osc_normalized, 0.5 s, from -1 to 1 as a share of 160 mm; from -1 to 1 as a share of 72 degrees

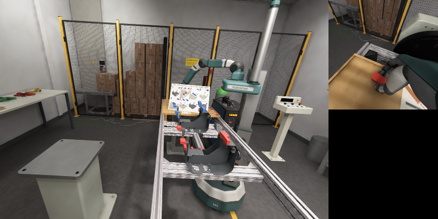R 695 -260 38, 32 40 -86, 33 -89 -30, 29, tips 15 25 124, 22 69 125, 4 69 125. Base. Camera 175 1394 517, 34 -88 -34, -92 -38 5

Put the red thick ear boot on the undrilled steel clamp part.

[-0.002, 0.003, -0.013, -0.069, -0.027, 0.078, 0.91, 0.015, 0.135, -0.033, -0.005, -0.091, -0.021, 0.000, -0.056, -0.014, 0.000, 0.000, 0.000]
